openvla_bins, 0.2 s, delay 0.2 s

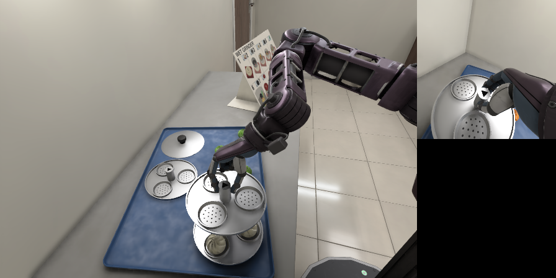R 37 103 476, -7 95 31, -95 -16 27, 20, tips 13 23 104, 20 56 105, 5 55 105, -8 35 47, -18 35 43. Base. Camera 555, -9 -79 -61

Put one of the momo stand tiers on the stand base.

129 133 132 128 128 128 16 128 128 128 128 128 128 128 128 128 128 128 128 128 128 128 128 128 128
